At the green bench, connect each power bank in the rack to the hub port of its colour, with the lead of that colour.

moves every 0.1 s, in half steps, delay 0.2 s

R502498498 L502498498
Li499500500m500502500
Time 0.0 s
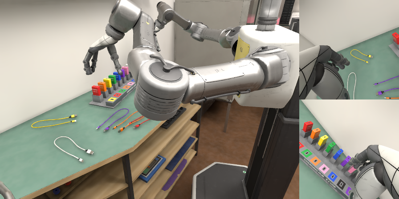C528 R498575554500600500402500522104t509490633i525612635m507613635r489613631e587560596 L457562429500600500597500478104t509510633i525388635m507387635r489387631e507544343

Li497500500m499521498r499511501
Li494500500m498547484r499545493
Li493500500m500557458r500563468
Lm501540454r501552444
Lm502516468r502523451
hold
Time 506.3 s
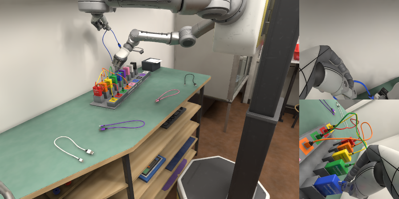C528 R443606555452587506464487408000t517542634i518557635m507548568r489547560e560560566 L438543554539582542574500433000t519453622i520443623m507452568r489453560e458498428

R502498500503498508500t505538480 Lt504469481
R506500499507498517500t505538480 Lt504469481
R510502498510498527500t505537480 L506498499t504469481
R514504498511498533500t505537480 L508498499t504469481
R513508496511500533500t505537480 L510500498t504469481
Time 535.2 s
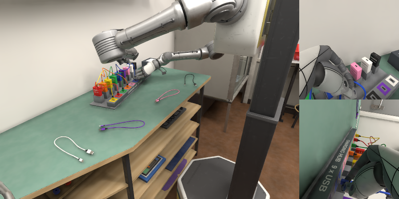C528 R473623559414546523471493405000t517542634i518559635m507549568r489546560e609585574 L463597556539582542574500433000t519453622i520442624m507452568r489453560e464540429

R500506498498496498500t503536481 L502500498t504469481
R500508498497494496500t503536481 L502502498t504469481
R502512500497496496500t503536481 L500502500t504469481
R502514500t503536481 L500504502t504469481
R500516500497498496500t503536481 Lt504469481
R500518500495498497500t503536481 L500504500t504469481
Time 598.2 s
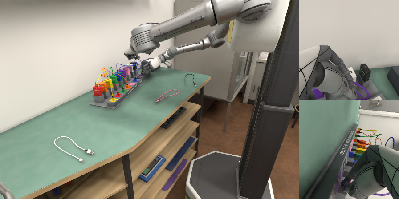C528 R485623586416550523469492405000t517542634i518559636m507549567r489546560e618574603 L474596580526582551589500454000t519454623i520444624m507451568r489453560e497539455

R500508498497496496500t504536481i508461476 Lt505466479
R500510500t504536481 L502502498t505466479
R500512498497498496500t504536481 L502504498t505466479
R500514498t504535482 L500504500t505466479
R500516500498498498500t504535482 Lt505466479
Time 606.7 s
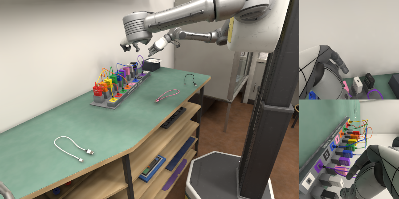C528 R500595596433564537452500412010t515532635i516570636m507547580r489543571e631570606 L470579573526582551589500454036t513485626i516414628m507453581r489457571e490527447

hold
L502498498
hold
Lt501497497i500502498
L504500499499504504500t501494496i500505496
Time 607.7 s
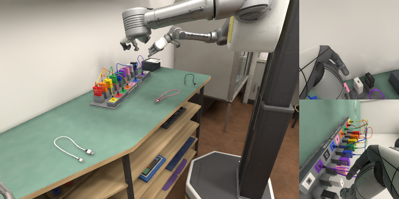C528 R500595596433564537452500412010t515532635i516570636m507547580r489543571e631570606 L470579573525585547585504448022t515476622i517422624m507453581r489457571e490523448

L507512507489524522500i500504500
L507514507489526522500t500496501
L507514507489526522500t501496500i500502500e507476531
L507516507489526522500t501495500e509476531
L507514507489524522500t500498499i500503499m500500499e511482529
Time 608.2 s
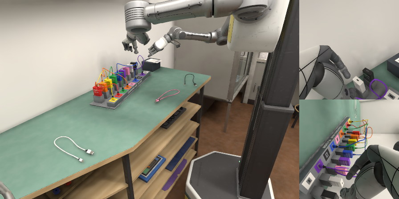C528 R500595596433564537452500412010t515532635i516570636m507547580r489543571e631570606 L471584575515593532569514429012t516471622i518431624m507453580r489457571e491518454

L509514507489524522500t500494498i501507497m500500497r500500497e511486531
L507516505489524522500t500499500i500501500m499500500r499500500e512484535
L509520505491524522500i500498501m500500501r500500501
L505522505493520517500
L505532505494514511500
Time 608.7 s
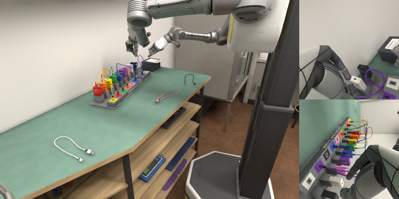C528 R500595596433564537452500412010t515532635i516570636m507547580r489543571e631571606 L472589578499598520544518412004t517465621i519435623m507453579r489457570e493513462

L501538506
L501544506500502502500
L499546504
L501546504
L501542504
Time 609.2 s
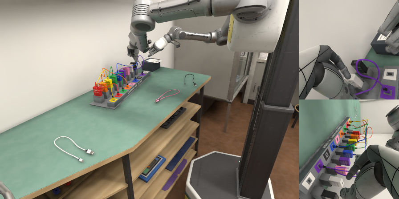C528 R500595596433564537452500412010t515532635i516570636m507547580r489543571e631571606 L472600580494598516534517408006t517466622i519433624m507453580r489457572e497518467

L501538504
L500530502
L500526500
L500522500
L502520500
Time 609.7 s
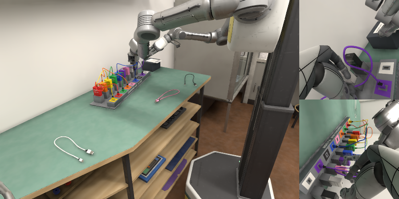C528 R500595596433564537452500412010t515532635i516570636m507547580r489543571e631571606 L471611582494598516534518408006t517466622i519433624m507453580r489457572e501529471

L502514498
L502506498
hold
hold
hold
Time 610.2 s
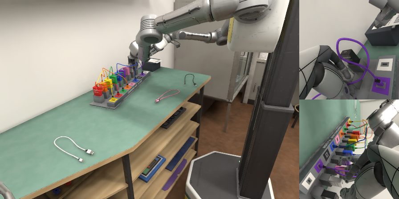C528 R500595596433564537452500412010t515532635i516570636m507547580r489543571e631571606 L471616583494598517534518408006t517466622i519433624m507453580r489457572e504533473

hold
hold
L503498495
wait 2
L503500495
Lt500499500i500501500
Lt501496500i500505500
hold
Lt500496500i500505500
Lt501496500i501505500
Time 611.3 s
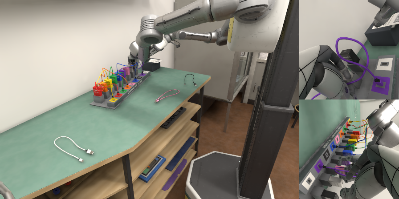C528 R500595596433564537452500412010t515532635i516570636m507547580r489543571e631571606 L471616583494598517534518408005t517465622i519435624m507453580r489457572e504533473

Lt501496500i501505500
Lt501496500i501505500
Lt500496500i500505499
Lt501495500i501506499
Lt501494500
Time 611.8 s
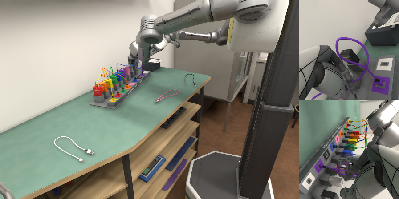C528 R500595596433564537452500412010t515532635i516570636m507547580r489543571e631571606 L471616583494598517534518408000t518459622i520441624m507453580r489457572e504533473

Lt501493497i501507496r500500499
Lt503480490i504519487m500500497r500500497
Lt504470483i506529478
Lt504468481i507529477m500500496r500500497
Lt504469482m500500497r500500497
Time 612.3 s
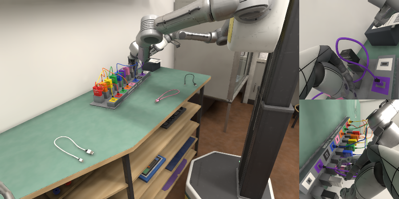C528 R500595596433564537452500412010t515532635i516570636m507547580r489543571e631571606 L471616583494598517534518408000t518458623i519443625m507453580r489457571e504533473

L503492495t504470483i506526479m500500497r500500497
L503484495t504470483m500500497r500500497
L501472496t504470483m500500497r500499497
L501462496500500498500t504470482m500500497r500499497e491456510
L501452496497498492500t504470482m500500497r500499497e493436517
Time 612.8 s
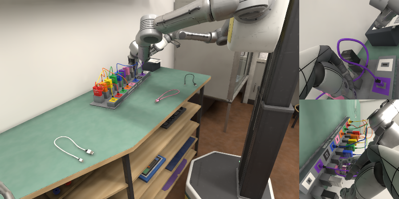C528 R500595596433564537452500412010t515532635i516570636m507547580r489543571e631571606 L471615582494598517534518408000t519455622i520446623m507453574r489457565e503532473

L499446496496494488500t504470483m500500497e496426525
L499448494495492485500t504470483m500499498r500499498e505412534
L497448492495492481500t504470483m500499498e516408546
L493444493495492481500t504470483m500499499r500498499e521420539
L497444492493492481500t504470483
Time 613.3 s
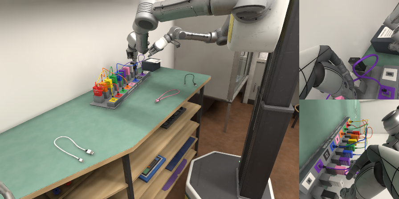C528 R500595596433564537452500412010t515532635i516570636m507547580r489543571e631570606 L470603582501599514539513409000t519455622i520446623m507453569r489455561e501516476

L505454491493494483500t504470483
L504468489494496487500t504470483
L501480492497496492500t504470483
Lt504470483
Lt504470483
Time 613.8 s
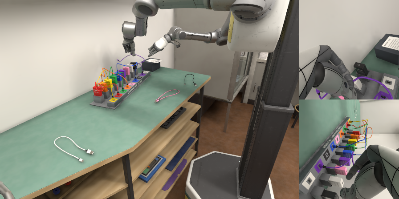C528 R500595596433564537452500412010t515532635i516570636m507547580r489543571e631570606 L469591581517598510546501411000t519455622i520446623m507452568r489453560e502504479

Lt504470483
Lt504470483
Lt504470483
Lt504470483
Lt504470483
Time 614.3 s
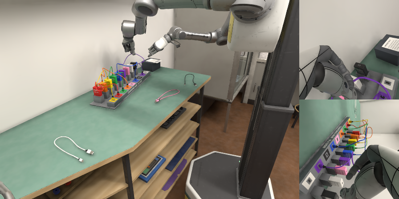C528 R500595596433564537452500412010t515532635i516570636m507547580r489543571e631570606 L469590581518598510547500412000t519455622i520446623m507452568r489453560e502504478

Lt504470483
Lt504470483
Lt504470483
Lt504470483
Lt504470483
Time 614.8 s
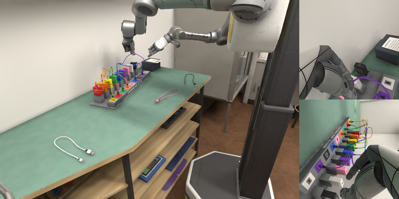C528 R500595596433564537452500412010t515532635i516570636m507547580r489543571e631570606 L469590581518598510547500412000t519455622i520446623m507452568r489453560e502504478

Lt504470483
R502496498 L503496495t504470483
R505488495 L501492494502498498500t504470483
R509478490 L499486492505492495500t504470483
R510466486 L494480491509486490500t504470483
